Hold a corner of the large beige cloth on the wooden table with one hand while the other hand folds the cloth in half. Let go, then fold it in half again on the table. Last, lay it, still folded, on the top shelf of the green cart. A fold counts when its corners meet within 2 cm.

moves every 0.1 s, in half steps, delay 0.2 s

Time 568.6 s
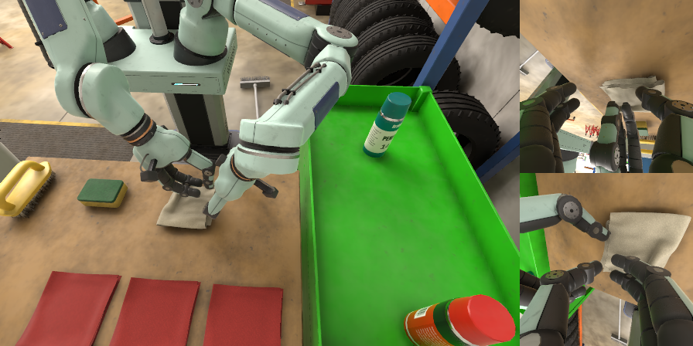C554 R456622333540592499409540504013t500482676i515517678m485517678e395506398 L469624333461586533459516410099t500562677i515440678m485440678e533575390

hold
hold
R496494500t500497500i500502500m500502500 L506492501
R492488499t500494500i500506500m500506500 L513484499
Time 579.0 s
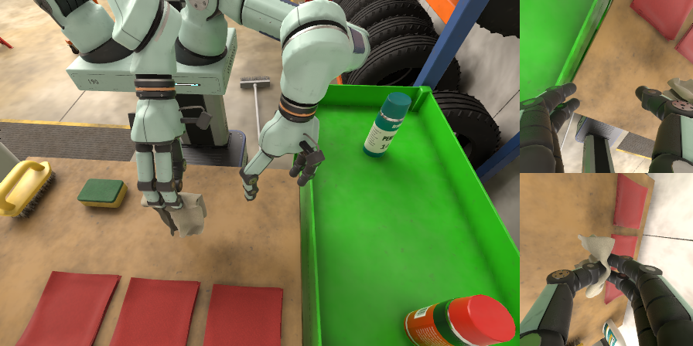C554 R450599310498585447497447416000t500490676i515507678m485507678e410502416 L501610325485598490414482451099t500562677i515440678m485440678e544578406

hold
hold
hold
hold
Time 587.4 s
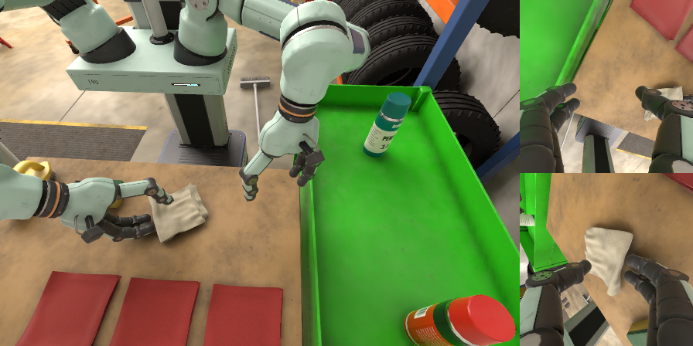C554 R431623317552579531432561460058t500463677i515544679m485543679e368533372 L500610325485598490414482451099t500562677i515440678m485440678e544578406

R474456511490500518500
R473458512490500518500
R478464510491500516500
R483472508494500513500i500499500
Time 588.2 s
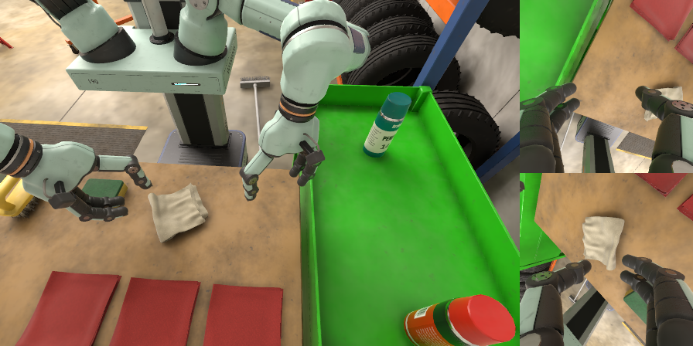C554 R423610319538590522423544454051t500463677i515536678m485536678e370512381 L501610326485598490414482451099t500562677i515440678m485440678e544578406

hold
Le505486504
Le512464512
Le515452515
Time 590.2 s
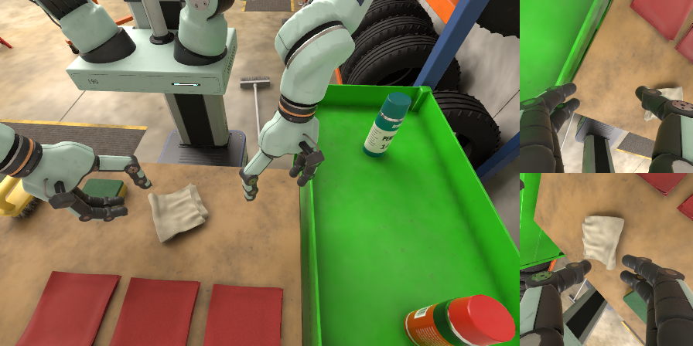C554 R423610320538590522423544454051t500463677i515536678m485536678e370512381 L500610325485598490414482451099t500562677i515440678m485440678e544533414

Le493484501
hold
hold
R498498499 L497500501
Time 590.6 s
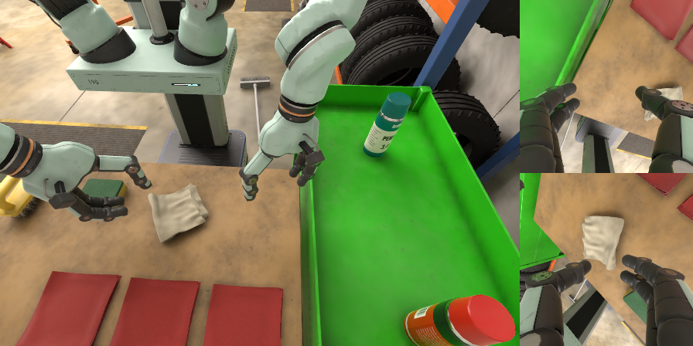C554 R423611320538590522423544454051t500463677i515536678m485536678e370513381 L500610325485598490414482451099t500562677i515440678m485440678e541525414

R488496497 L487502505500502500500t500496500i500504500m500503500
R475490493501500498500 L473502512500506500500t500493500i500507500m500506500
R455482487503502497500 L450504524502510501500t500490500i500510500m500509500
R438476482504500495500 L429506535503514499500t500491500i500511500m500511500
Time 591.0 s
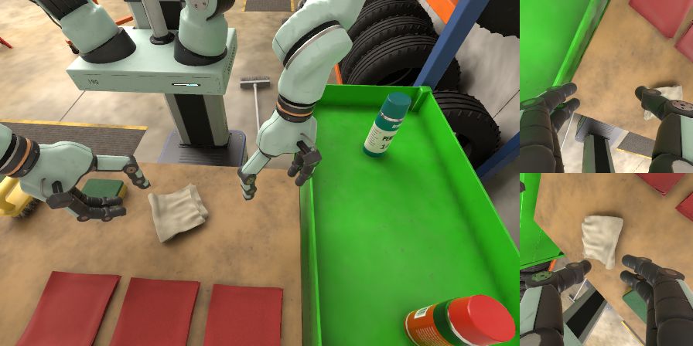C554 R422610319538590522423544454051t500463677i515536678m485536678e370512381 L500611326485598490414482452098t500561677i515440678m485441678e541525414

R428472480503500493500 L417510541504516500500t500494500i500511500m500511500e489494485
R424470480504500491500 L413510541504516500500t500494500i500511500m500512500e489498480
R425470481505500493500 L415510542504516500500t500493500i500511500m500511500e486498477
R432472482504500495500 L413508541504518500500t500491500i500511500m500511500e481496472
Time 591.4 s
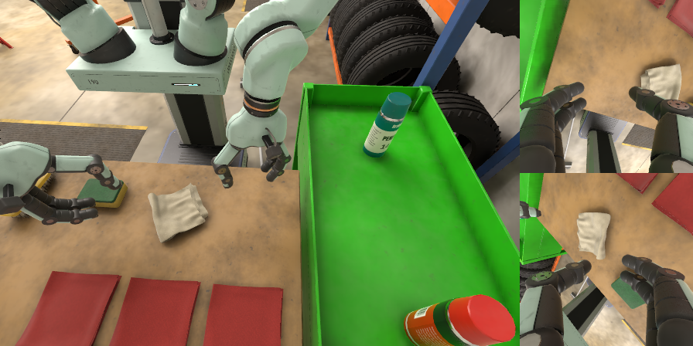C554 R410606316541588524424547455051t500463677i515536678m485536678e362512380 L486612332485599493410483460075t500550677i515453678m485453678e539523412

R448480484504500495500 L413510541504518502500t500489500i500505500m500506500e480498470
R467486490 L415512542504518502500t500494500i500505500m500505500e477500466
R486496496 L418518539503518499500t500494500e476506459
R496498500 L420526535503518499500t500497499m500503499e474514454
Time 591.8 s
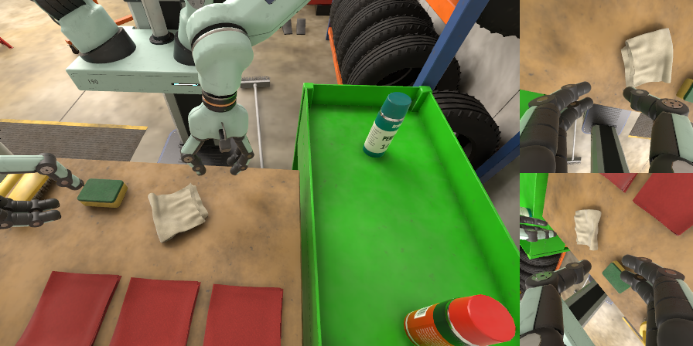C554 R396599312545585526427553457051t500463677i515536678m485536678e353513378 L465614342484599498405484472051t500539677i515465678m485465679e535522407

L423532532503518499500t500494498i500505499m500505499e471520451
L426538529501518498500t500499500i500500499m500500499e470526448
L434538526500516500500i500499500m500499500
L446538520500514500500t500501501
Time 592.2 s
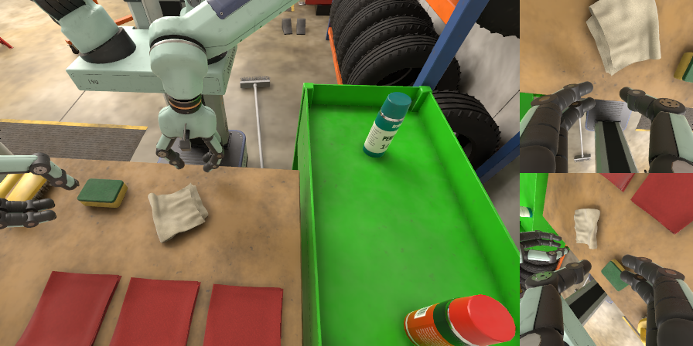C554 R394599312545585527427553457051t500463677i515536678m485536678e352514377 L449620349486599502402486485041t500533676i515469678m485470678e530524397

L465534507500510500500
L482526497
L496520489
L499512487
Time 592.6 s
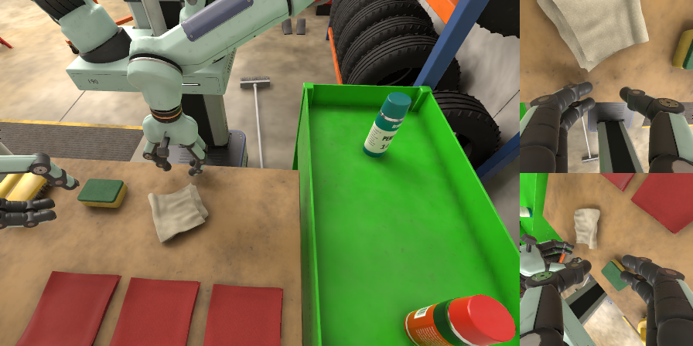C554 R394599312545585527427553457051t500463677i515536678m485536678e352514377 L439628352487599503401487494044t500534677i515468678m485468678e524530387

L501506483
L503502484e500512496
R500500500 L503500484
L503500484
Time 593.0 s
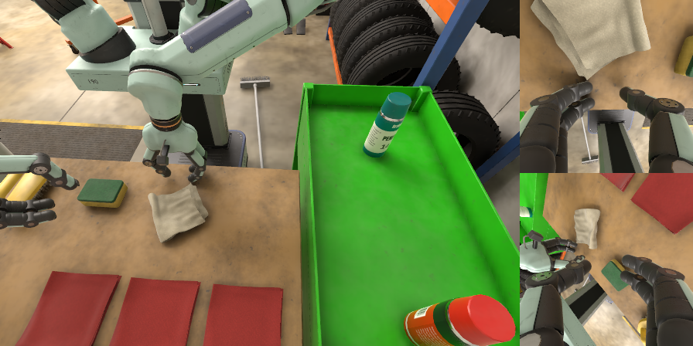C554 R394599312545585527427553457051t500463677i515536678m485536678e352514377 L438631349486599503401486494044t500534677i515468678m485468678e523532385

L501500487
L499500493
L499500497
hold
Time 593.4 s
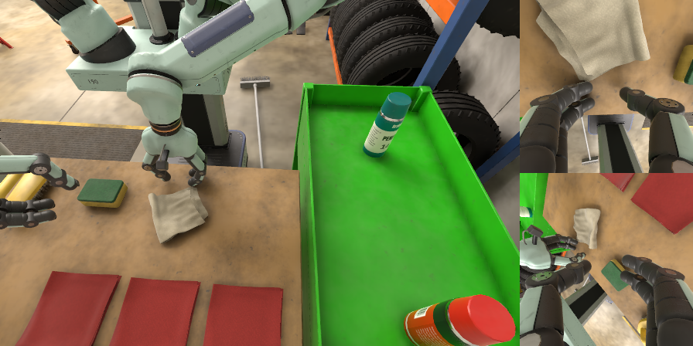C554 R394599312545585527427553457051t500463677i515536678m485536678e352514377 L439631346486599503401486494044t500534677i515468678m485468678e523534385

hold
L501498503
L499494506
L499482508
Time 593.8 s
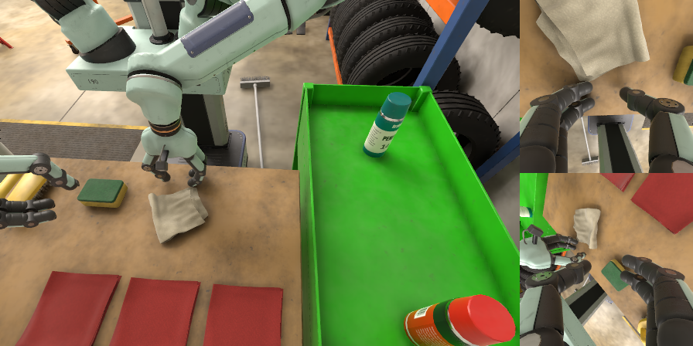C554 R394599312545585527427553457051t500463677i515536678m485536678e352514377 L439631346486599503401486494044t500534677i515468678m485468678e522534384

L499468506
L502456496501498498500e498472510
L502448486501494498500
L503452467502484496500
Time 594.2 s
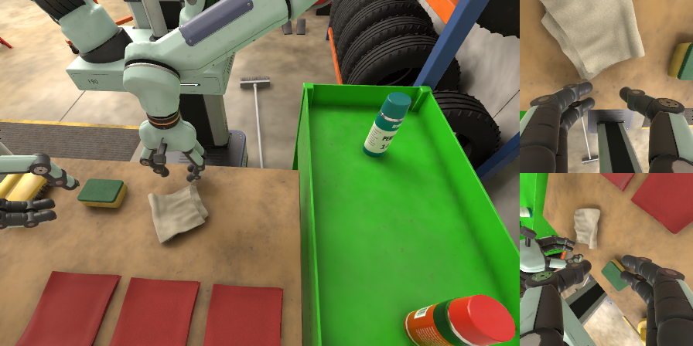C554 R394599312545585527427553457051t500463677i515536678m485536678e352514377 L439627347486599503401486494044t500534677i515468678m485468678e522531386

L505458452502476494500
L507462442503470493500
L509468443501470492500e467478486
L506476455501476494500
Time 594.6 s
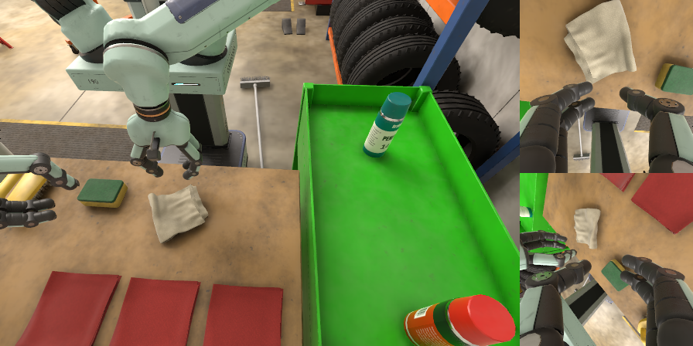C554 R394599312545585527427553457051t500463677i515536678m485536678e352514377 L440616339489599502403490480044t500534677i515468678m485468678e519523386

L504484471500484496500
L502492486
hold
L500500500500500500500
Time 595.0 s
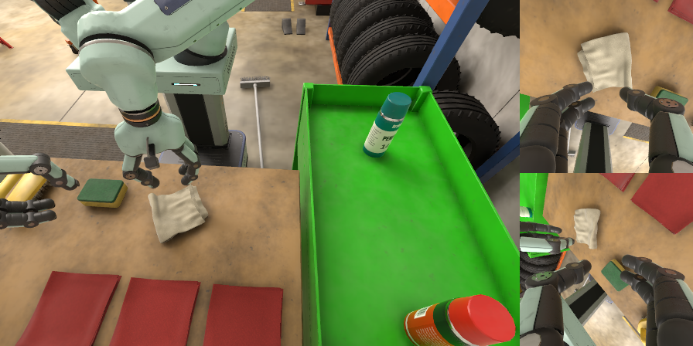C554 R395599311545585527427552457051t500463677i515536678m485536678e352514377 L441612331492600502406493466044t500534677i515468678m485468678e513519384

hold
hold
R493500497501502498500 L494504493499498497500
R483502495501504498500 L485508485499496497500
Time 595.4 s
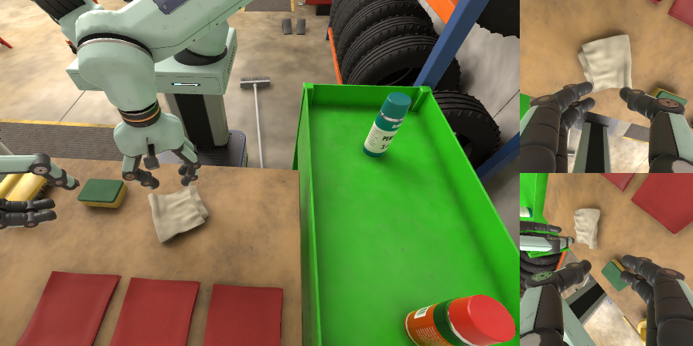C554 R395599312545585527427553457051t500463677i515536678m485536678e352514377 L441611331493600502407494465044t500534677i515468678m485468678e513519384

R467506490502506496500 L471514470500494496500
R456508486502510496500 L461520459499490493500
R449510482502512494500 L457524453499490493500
R451508483502512494500 L458528456498490495500e448530458
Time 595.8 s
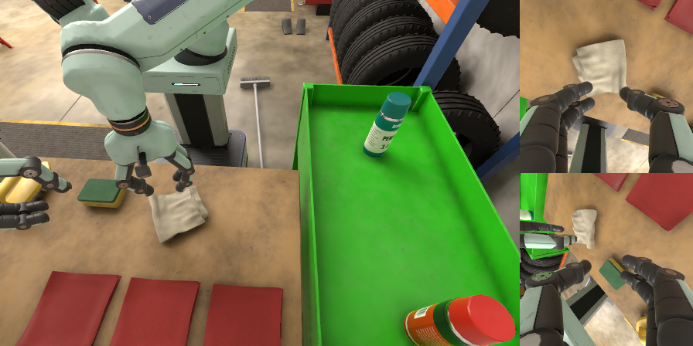C554 R391599310547584526426554459051t500463677i515536678m485536678e349515377 L439613327495600501407495463044t500534677i515468678m485468678e509520380

R462506486502510496500 L470536468498492495500e462532466
R477504492 L482544481e476532475
R490502498500502500500 L493546491498498499500
L497544497
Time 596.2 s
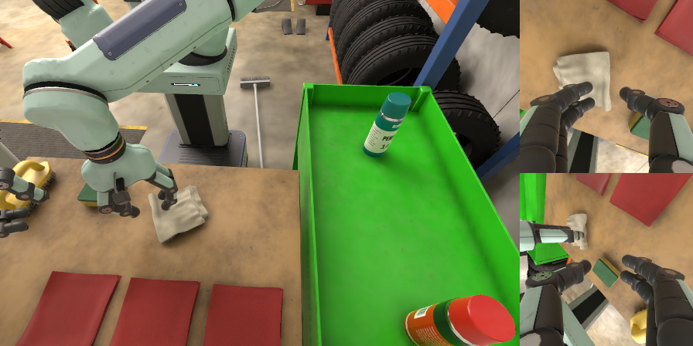C554 R381601306552582523425557467051t500463677i515536678m485536678e343517375 L430621318500600501410500456044t500534677i515468678m485468678e498526371

L500538500
L499528502
L500518500
L500512500
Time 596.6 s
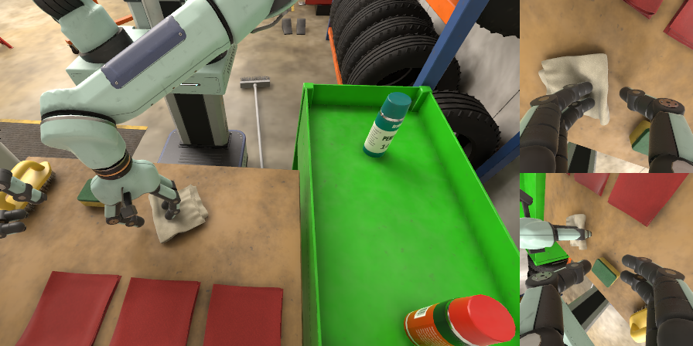C554 R380602306552582523425557467051t500463677i515536678m485536678e342517375 L430629317500600500411500455044t500534677i515468678m485468678e496531368

hold
hold
L502504501t500498500i500501501m500500501
L506504502t500494500i500504501m500504501
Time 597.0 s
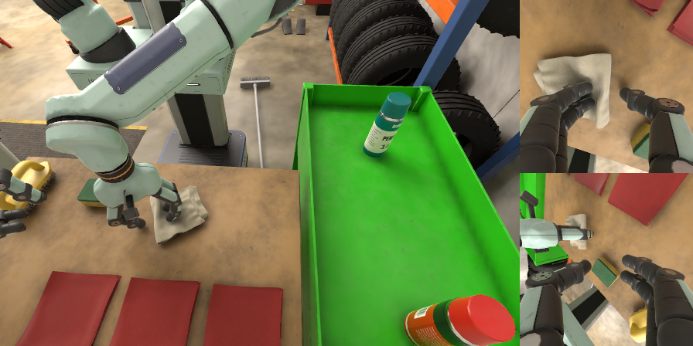C554 R380601306552582523425557467051t500463677i515536678m485536678e342517375 L429631317500600500411500455043t500534677i515468678m485468678e496533368

L507502503i500504500m500504500
L507504503t500494500i500505500m500505500
L507504503t500494500i500505500m500505500
L507502505t500494500i500504500m500504500
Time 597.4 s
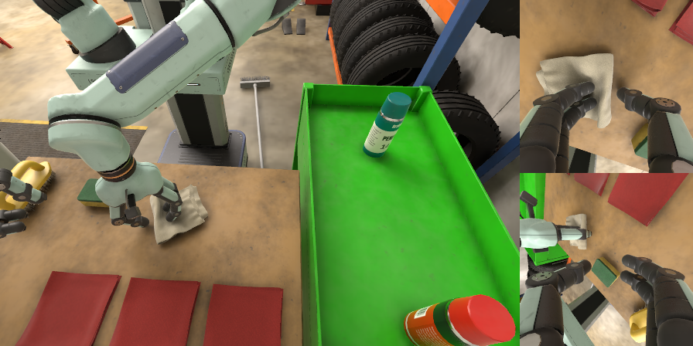C554 R380601306552582523425557467051t500463677i515536678m485536678e342517375 L430631318500600500411500455035t500529677i515471678m485472678e497532368

L505504504t500494499i500504500m500504500
L506504502t500494500i500504501m500504501
L507502503t500495500i500504501m500504501
L507502505t500496500i500504500m500504500
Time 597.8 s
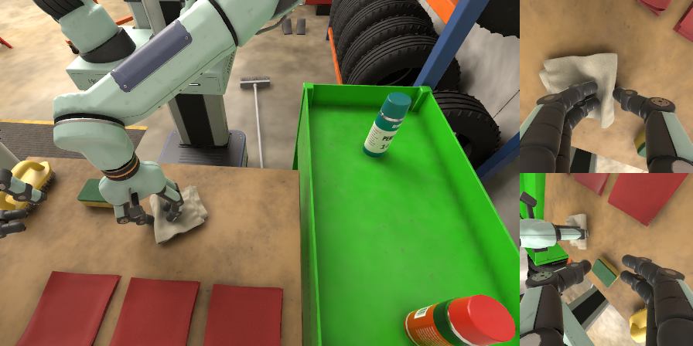C554 R380601306552582523425557467051t500463677i515536678m485536678e342517375 L431631318500600500410500455021t500521676i515477678m485478678e498532369

L507504503t500495500i500505500m500505500
L506504502t500495500i500505500m500505500
L505502504t500495500
L505502504t500495500i500504500m500504500e510506502
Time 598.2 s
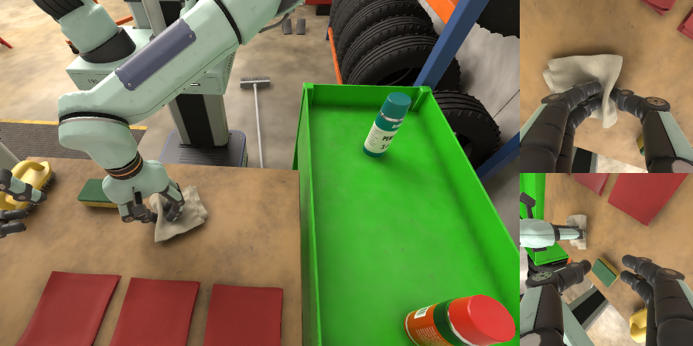C554 R380601306552582523425557467051t500463677i515536678m485536678e342517375 L433631319500600500410500455009t500515677i515483678m485484678e499532370

L506504502t500495500i500504500m500504500
L504504502500500500500t500495500i500504500m500504500
Lt500495500i500504501m500504501
Lt500494499i500504500m500504500
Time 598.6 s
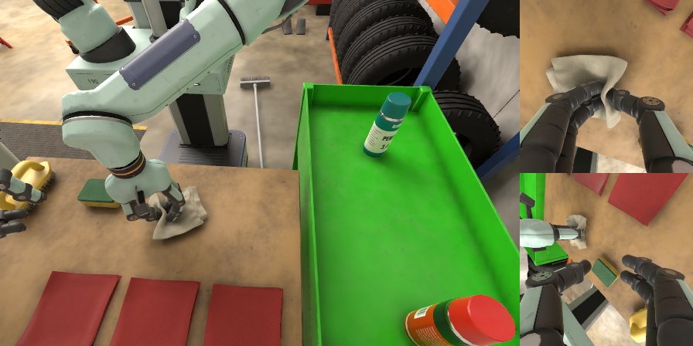C554 R380601306552582523425557467051t500463677i515536678m485536678e342517375 L434631319500600500410500455000t500510677i515488678m485488678e500532370

Lt500499499i500505500m500506500
Lt500497498i500502499m500502499
Lt500486494i500510496m500509496
Lt500475488i500517492m500517492
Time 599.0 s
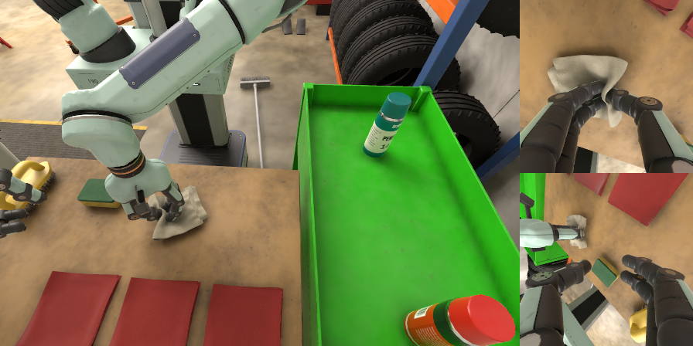C554 R380601306552582523425557467051t500463677i515536678m485536678e342517375 L434631319500600500410500455000t500510678i515489679m485490679e501532370

Lt500469482i500523489m500523489
Li500522489
hold
hold
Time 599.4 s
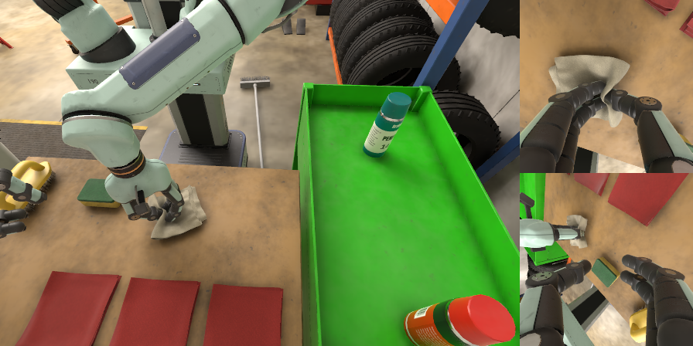C554 R380601306552582523425557467051t500463677i515536678m485536678e342517375 L434631319500600500410500455000t500507677i515490678m485490678e500532370

hold
hold
hold
hold
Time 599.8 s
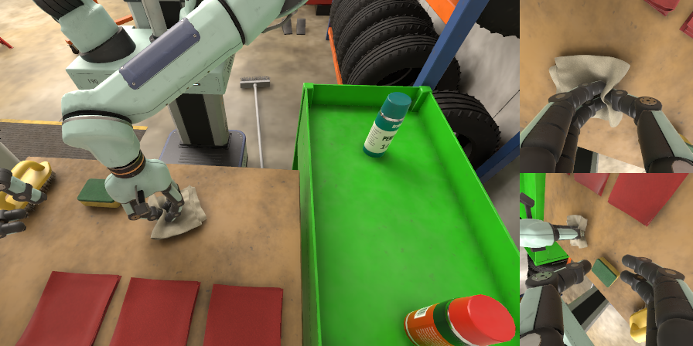C554 R380601306552582523425557467051t500463677i515536678m485536678e342517375 L434631319500600500410500455000t500507677i515490678m485491678e501532370

hold
hold
hold
hold
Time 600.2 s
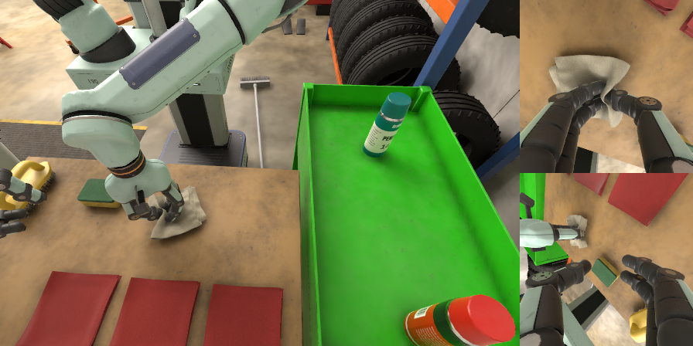C554 R380601306552582523425557467051t500463677i515536678m485536678e342517375 L434631319500600500410500455000t500507677i515490678m485491678e501532370

hold
hold
hold
hold
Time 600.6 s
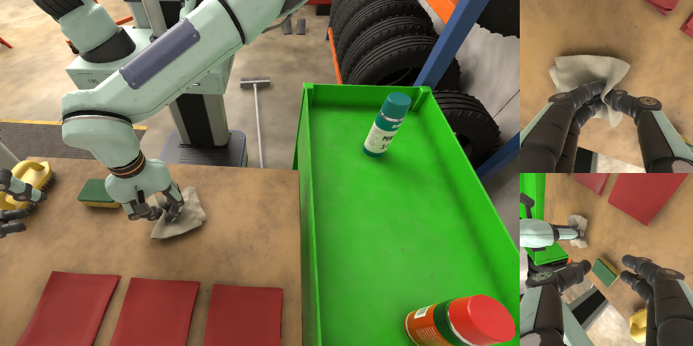C554 R380601306552582523425557467051t500463677i515536678m485536678e342517375 L434631319500600500410500455000t500507677i515490678m485491678e501532370

hold
hold
hold
hold
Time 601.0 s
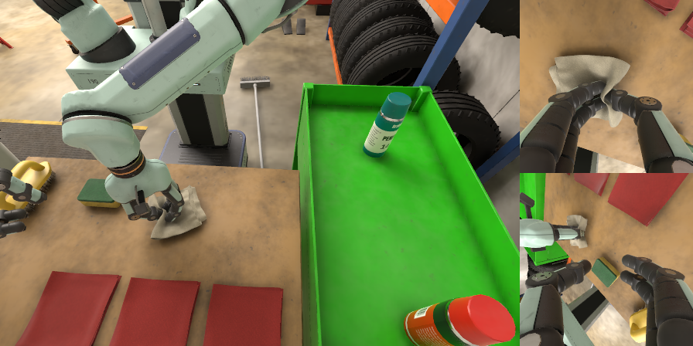C554 R380601306552582523425557467051t500463677i515536678m485536678e342517375 L434631319500600500410500455000t500507677i515490678m485491678e501532370

hold
hold
hold
hold
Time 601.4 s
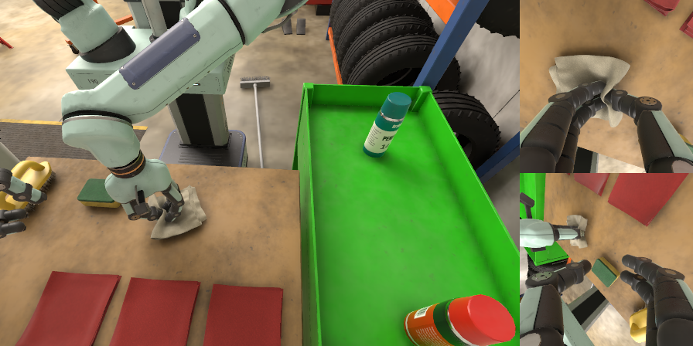C554 R380601306552582523425557467051t500463677i515536678m485536678e342517375 L434631319500600500410500455000t500507677i515490678m485491678e501532370

hold
hold
hold
hold
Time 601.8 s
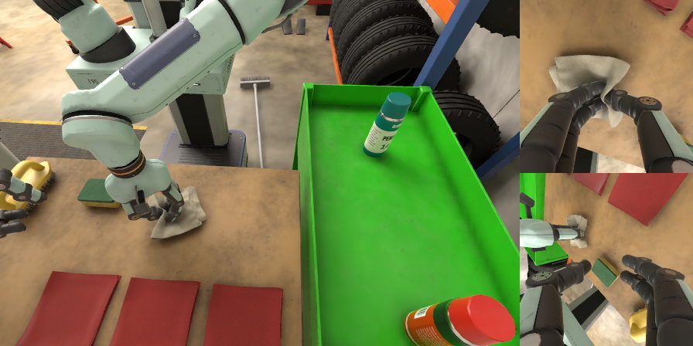C554 R380601306552582523425557467051t500463677i515536678m485536678e342517375 L434631319500600500410500455000t500507677i515490678m485491678e501532370

hold
hold
hold
hold
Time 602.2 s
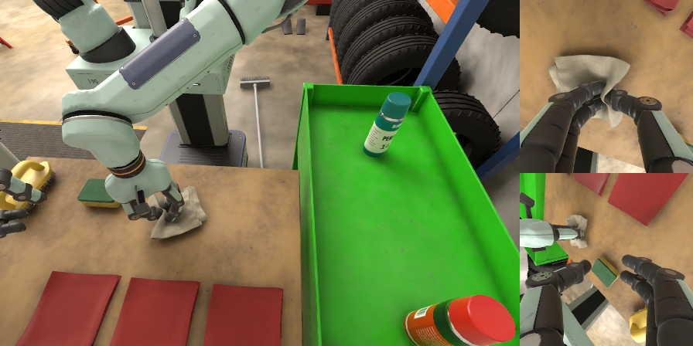C554 R380601306552582523425557467051t500463677i515536678m485536678e342517375 L434631319500600500410500455000t500507677i515490678m485491678e501532370

hold
hold
L501498503
L505490504
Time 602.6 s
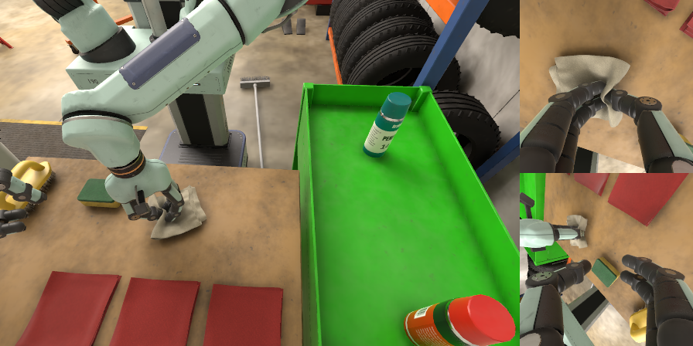C554 R380601306552582523425557467051t500463677i515536678m485536678e342517375 L434631319500600500410500455000t500507677i515490678m485491678e501532370

L507476503
L509464504m500522489
L512454507
L518450510
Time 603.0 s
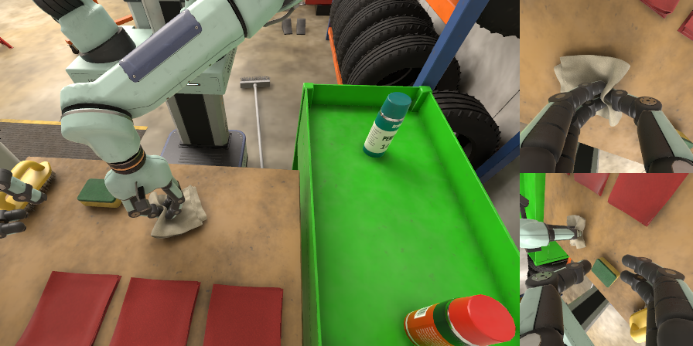C554 R380602306552582523425557467051t500463677i515536678m485536678e342517375 L435629320500600500410500455000t500507677i515491678m485491678e501530371

L522446509e518468525
L523444512e517468527
L526444511500498500500e516464529
L524442510500496500500e512462529
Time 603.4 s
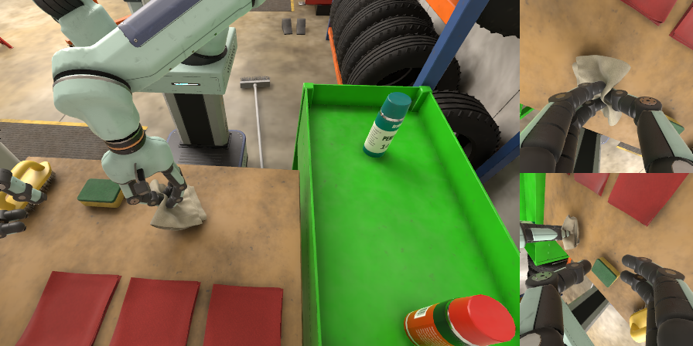C554 R380602306552582523425557467051t500463677i515536678m485536678e342517375 L439617322500600499410499455000t500507677i515491678m485491678e504523376

L521440511503494499500e509460530
L521438511503494499500e504460530
L519438511500492500500e504460530
L518444510500492500500
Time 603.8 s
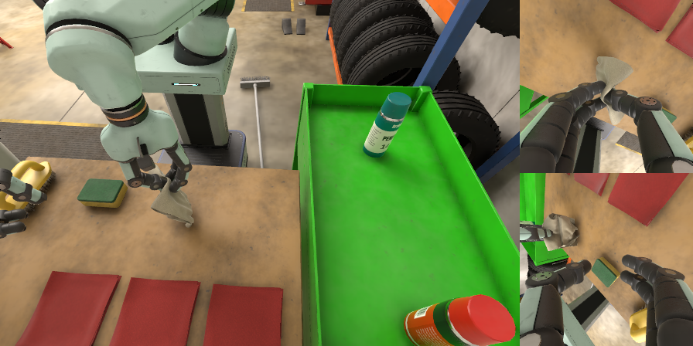C554 R380601306552582523425557467051t500463677i515536678m485536678e342517375 L444604324500600500412500453000t500507677i515491678m485491678e507515382

L515456506502494501500
L509472504503496499500
L504488502
hold
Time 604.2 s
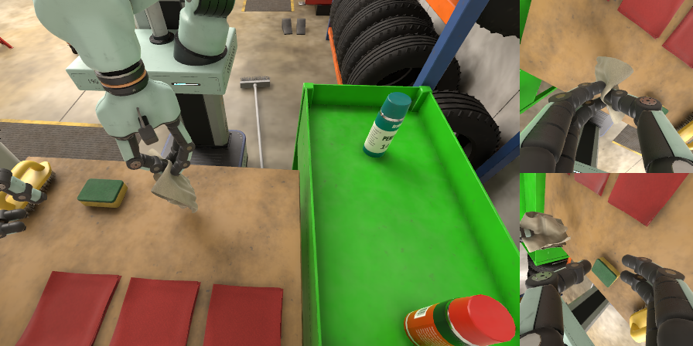C554 R380601306552582523425557467051t500463677i515536678m485536678e342517375 L447594326499600499414499449000t500507677i515491678m485491678e508507389

hold
L500500500
hold
hold
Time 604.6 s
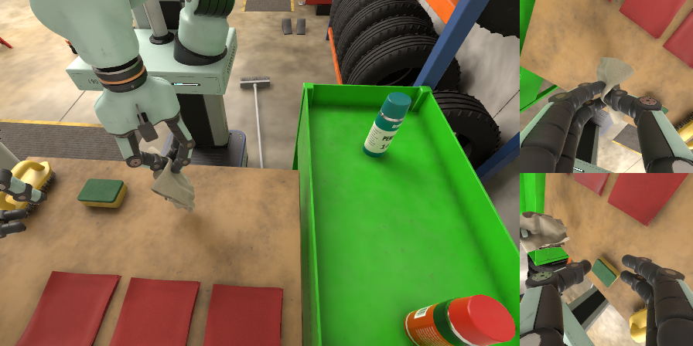C554 R380601306552582523425557467051t500463677i515536678m485536678e342517375 L447593326500600500415500448000t500507677i515491678m485491678e507506389

hold
hold
hold
hold
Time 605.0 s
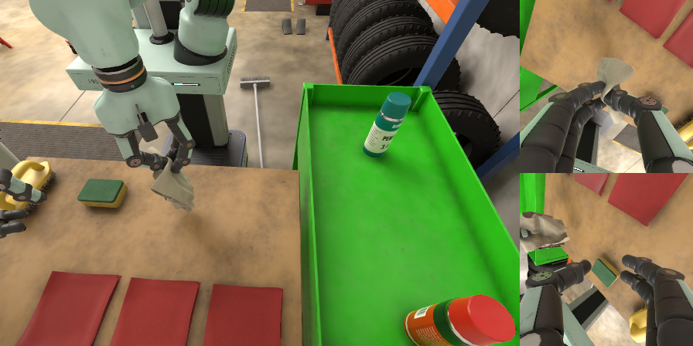C554 R380601306552582523425557467051t500463677i515536678m485536678e342517375 L447593326500600500415500448000t500507677i515491678m485491678e507506389

hold
hold
hold
hold
